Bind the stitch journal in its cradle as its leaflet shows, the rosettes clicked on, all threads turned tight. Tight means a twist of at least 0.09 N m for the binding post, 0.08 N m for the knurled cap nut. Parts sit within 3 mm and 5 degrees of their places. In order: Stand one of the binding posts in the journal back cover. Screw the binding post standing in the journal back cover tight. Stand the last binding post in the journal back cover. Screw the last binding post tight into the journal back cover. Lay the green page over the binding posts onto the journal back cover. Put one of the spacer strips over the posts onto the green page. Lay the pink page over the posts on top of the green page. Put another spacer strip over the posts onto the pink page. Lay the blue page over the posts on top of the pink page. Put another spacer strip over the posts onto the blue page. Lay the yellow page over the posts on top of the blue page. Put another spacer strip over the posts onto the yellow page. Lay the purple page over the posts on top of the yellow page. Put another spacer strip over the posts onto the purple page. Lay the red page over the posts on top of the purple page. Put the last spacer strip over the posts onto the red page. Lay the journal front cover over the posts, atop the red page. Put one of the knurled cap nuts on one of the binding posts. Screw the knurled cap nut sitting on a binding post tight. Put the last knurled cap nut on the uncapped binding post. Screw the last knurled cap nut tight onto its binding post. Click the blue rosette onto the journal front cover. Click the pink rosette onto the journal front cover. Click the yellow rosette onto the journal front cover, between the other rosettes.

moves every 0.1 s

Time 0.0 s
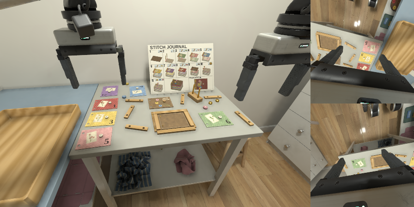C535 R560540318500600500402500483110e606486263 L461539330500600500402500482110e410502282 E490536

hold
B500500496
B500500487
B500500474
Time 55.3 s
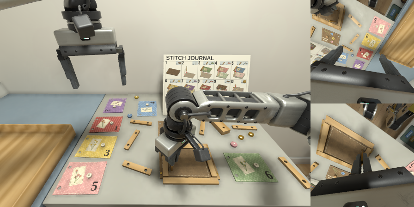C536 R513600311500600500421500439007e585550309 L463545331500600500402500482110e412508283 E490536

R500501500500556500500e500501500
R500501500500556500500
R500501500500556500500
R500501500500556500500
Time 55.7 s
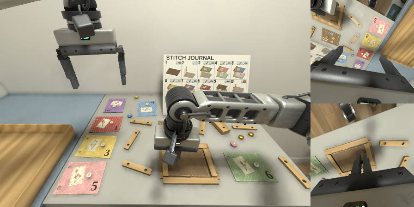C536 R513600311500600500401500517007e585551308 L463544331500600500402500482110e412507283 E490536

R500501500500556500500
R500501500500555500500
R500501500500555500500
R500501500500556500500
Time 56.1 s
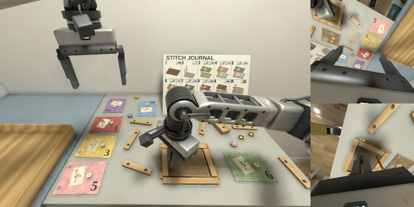C536 R513600311500600500446500584007e584553308 L463544331500600500402500482110e412507283 E490536

R500501500500556500500
R500501500500555500500
R500501500500555500500
R500501500500556500500
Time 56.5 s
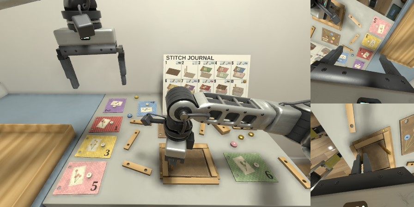C536 R513600311500600500526500597007e584556307 L463544331500600500402500482110e412507283 E490536

R500501501500556500500
R500500501501556500500e501503499
R500501500501556500500e502495501
R500500500500555500500
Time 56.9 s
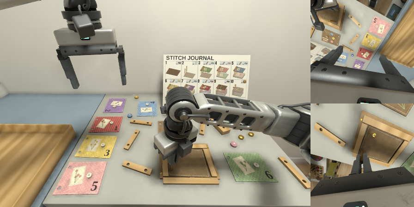C536 R513600311500600500589500545007e584557307 L463545331500600500402500482110e412508283 E490536

R500500501500555500500
R500500500500556500500
R500500500500556500500e499496501
R500500500500555500500e501492502
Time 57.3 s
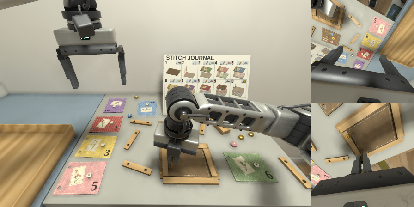C536 R513600311500600500594500465007e584557307 L463544331500600500402500482110e412507283 E490536

R500500500500554500500
R500500500500545500500
R500500500500534500511
R500500500500519500500
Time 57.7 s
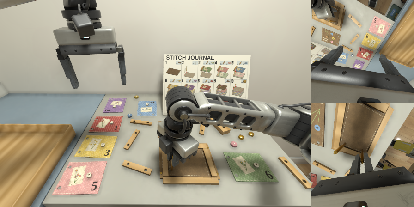C536 R513600311500600500551500414018e584558307 L463544331500600500402500482110e412507282 E490536

hold
hold
R500501500500487500500
R500501500500473500500
